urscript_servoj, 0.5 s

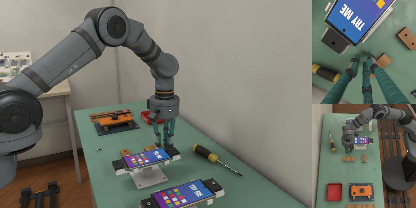R joints 41 -56 50 81 -16 58 -80, 605 8 879, -1 0 -100, -98 19 1, 23. Torso joints 769. Base. Camera 241 -630 1307, 44 84 -33, 88 -47 -2
servoj([0.7158, -0.9715, 0.8807, 1.4089, -0.2715, 1.0038, -1.3929])
rq_move(209)
set_torso([0.769])
set_base([0.000, 0.000, 0.0000])

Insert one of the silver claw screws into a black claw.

servoj([0.7220, -0.9754, 0.9122, 1.4119, -0.2585, 0.9618, -1.3464])
set_base([0.000, 0.000, -0.0001])
